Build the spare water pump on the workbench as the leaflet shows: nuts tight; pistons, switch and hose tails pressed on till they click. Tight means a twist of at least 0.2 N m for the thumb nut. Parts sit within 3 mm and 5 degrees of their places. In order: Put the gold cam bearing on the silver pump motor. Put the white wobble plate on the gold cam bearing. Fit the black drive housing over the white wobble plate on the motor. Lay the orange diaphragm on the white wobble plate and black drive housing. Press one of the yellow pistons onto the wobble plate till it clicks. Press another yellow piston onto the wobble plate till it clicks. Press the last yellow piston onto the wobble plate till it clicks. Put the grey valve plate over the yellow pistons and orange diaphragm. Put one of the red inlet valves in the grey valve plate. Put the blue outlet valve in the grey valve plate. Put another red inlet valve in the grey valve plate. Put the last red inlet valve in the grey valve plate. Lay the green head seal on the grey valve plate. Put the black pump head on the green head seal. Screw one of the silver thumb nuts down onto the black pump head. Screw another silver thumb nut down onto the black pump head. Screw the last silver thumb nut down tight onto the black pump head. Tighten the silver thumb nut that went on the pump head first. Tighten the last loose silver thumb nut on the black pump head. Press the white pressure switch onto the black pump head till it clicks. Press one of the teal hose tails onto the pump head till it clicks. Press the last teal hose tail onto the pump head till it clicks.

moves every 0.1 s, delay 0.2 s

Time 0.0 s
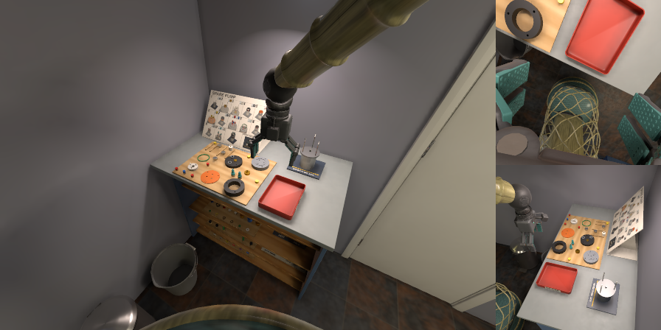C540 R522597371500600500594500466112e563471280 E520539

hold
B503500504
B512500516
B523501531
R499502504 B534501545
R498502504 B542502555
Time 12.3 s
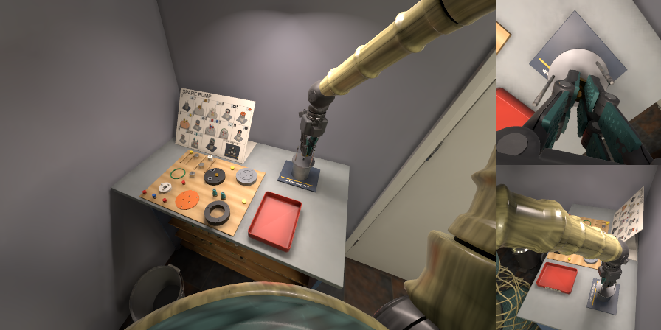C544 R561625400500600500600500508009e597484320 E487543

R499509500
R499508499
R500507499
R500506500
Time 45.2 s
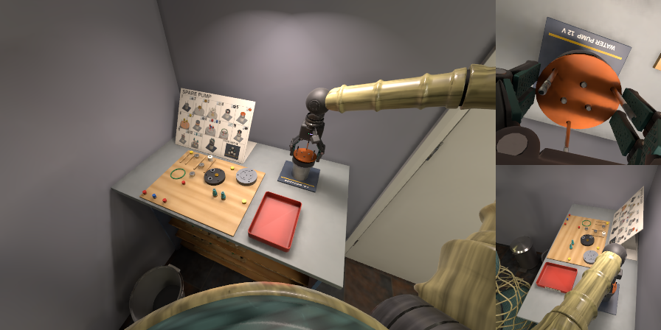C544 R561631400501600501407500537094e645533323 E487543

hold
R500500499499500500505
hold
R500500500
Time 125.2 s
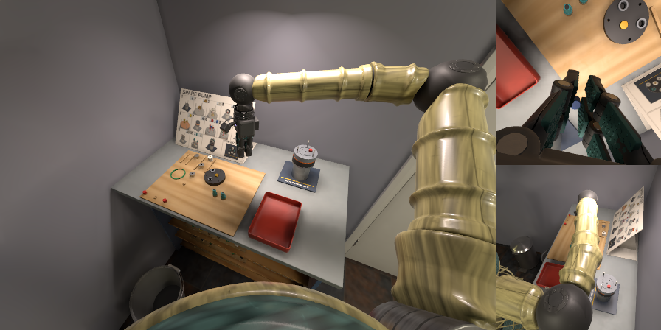C544 R501615387500600500473500596012e616545353 E487543

R560487513500503499500e542507470
R560490513500503499500e538509471
R559494513499503499500e535511472
R556498513e532512473
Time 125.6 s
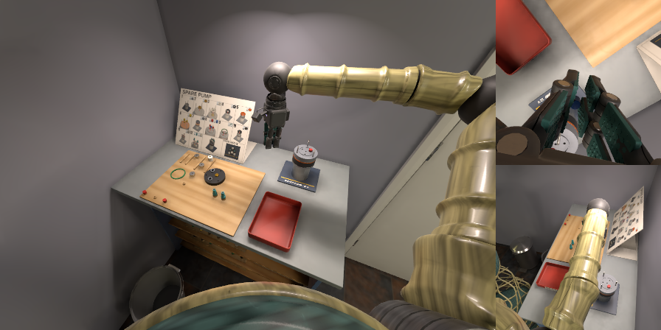C544 R526609393500600500477500597012e635547340 E487543

R550502511500502499500e527513476
R540508509
R529512507
R514512504
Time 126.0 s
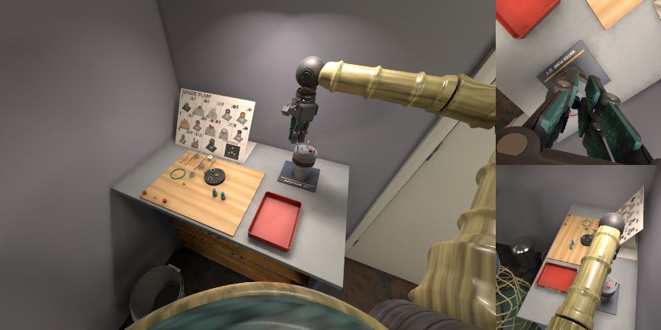C544 R550608398500600500481500598012e648553329 E487543

R504510501
R500506500
hold
hold
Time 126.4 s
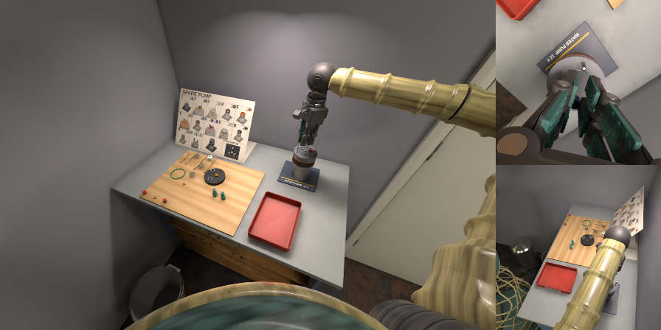C544 R558612400501600500481500598012e652555325 E487543

R499499499
hold
hold
hold
R498499500
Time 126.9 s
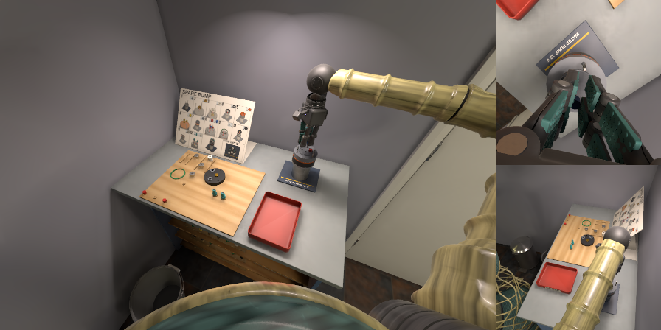C544 R558613400501600500481500598012e652556325 E487543

hold
hold
hold
R499504499
R499509499500501500500
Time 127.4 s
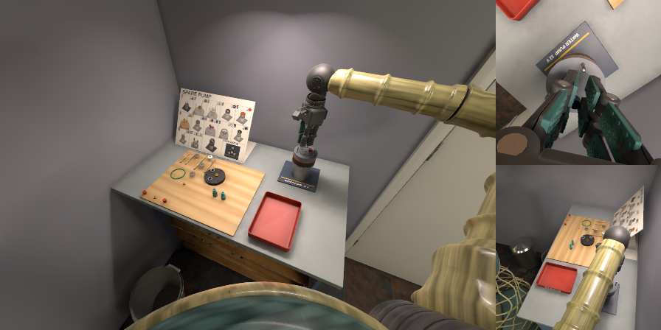C544 R558613400501600500481500598012e652555325 E487543

R499513500
R499515500
R499514499
R500510499
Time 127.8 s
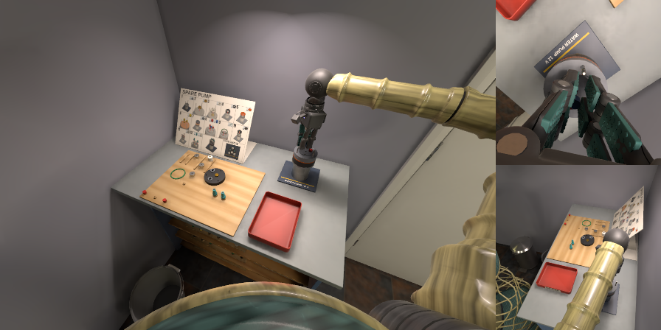C544 R557617400501600500482500598012e652556326 E487543

R500507500
R500505500
R499503500
hold
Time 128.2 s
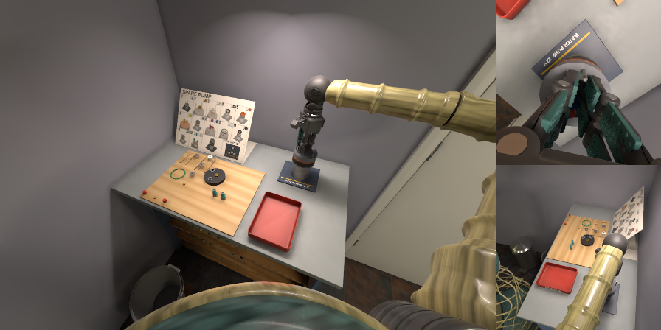C544 R558622400501600500482500598012e652557326 E487543

hold
R499499499500500500510
R499499499500500500506
hold
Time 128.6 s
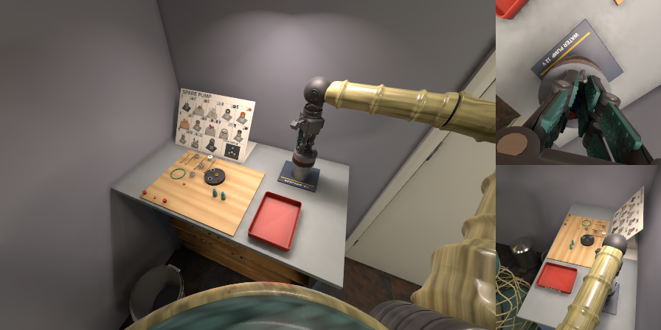C544 R557622400501600500482500598012e652557326 E487543

R500500500
R500499500
R499493500e501503500
R498486499e500499500
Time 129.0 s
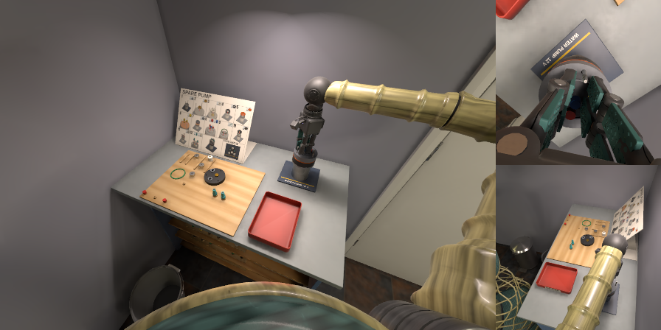C544 R558622400501600500482500598018e652557326 E487543

R493477498e496491502
R483470497500500500506e492488506
R463477494500501500500
R447490491
